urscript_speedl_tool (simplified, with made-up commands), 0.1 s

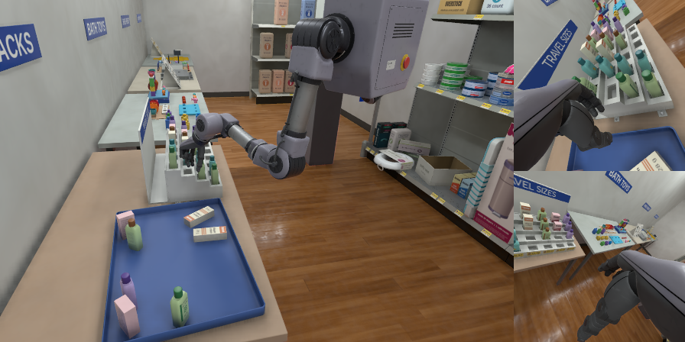R 219 274 1500, 0 100 0, -70 0 72, 96, tips 15 -12 123, 26 105 124, 5 106 125, -16 106 122, -40 102 103. L -228 540 1126, -9 99 -8, 65 0 -76, 39, tips 15 -20 125, 23 -74 125, 5 -74 125, -11 -40 66, -27 -38 59. Base. Camera 742, 1 44 90, 100 -3 0

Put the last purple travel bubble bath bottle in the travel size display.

right: speedl(in_tool([0.000, 0.000, 0.000, 0.00, 0.00, 0.00]), a=5)
right: rq_move(0)
right: set_thumb([0.000, 0.000, 0.000])
right: set_index([0.000, 0.000, 0.000])
right: set_middle([0.000, 0.000, 0.000])
right: set_ring([0.000, 0.000, 0.000])
right: set_little([0.000, 0.000, 0.000])
left: speedl(in_tool([-0.234, 0.140, 0.059, -0.16, -0.06, -1.08]), a=5)
left: rq_move(153)
left: set_thumb([0.000, 0.000, 0.000])
left: set_index([0.000, 0.000, 0.000])
left: set_middle([0.000, 0.000, 0.000])
left: set_ring([0.000, 0.000, 0.000])
left: set_little([0.000, 0.000, 0.000])
set_base([0.000, 0.000, 0.00])
